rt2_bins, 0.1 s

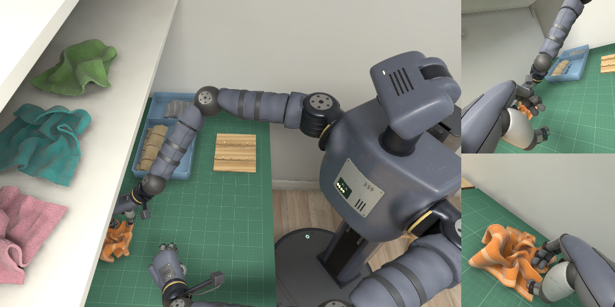R 690 -404 814, 22 5 -97, 89 -42 18, 24, tips 15 28 124, 23 67 125, 7 67 126, -10 40 66, -21 39 60. L 586 -133 966, -23 -39 -89, -11 92 -38, 24, tips 14 -27 124, 24 -66 125, 7 -66 125, -10 -40 66, -22 -40 59. Base. Camera 630 231 1840, -32 -54 -78, -86 51 0

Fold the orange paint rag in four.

0 128 128 127 128 128 128 190 128 128 128 128 128 128 128 128 128 128 128 128 128 128 128 128 128 128 128 128 128 190 128 128 128 128 128 128 128 128 128 128 128 128 128 128 128 128 128 128
